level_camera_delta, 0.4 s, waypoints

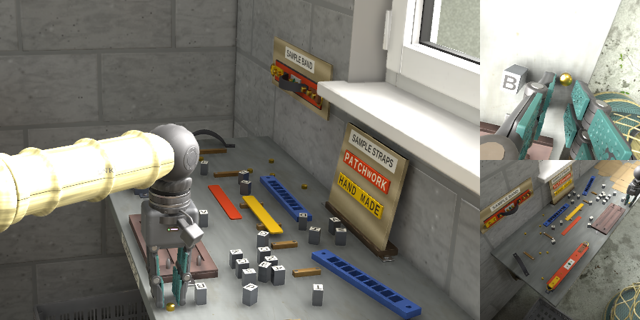R -94 588 1085, -1 100 1, -96 -1 -29, 22. Camera 612, 1 32 95, 100 -4 0

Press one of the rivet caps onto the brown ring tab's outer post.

R500505500500500500500
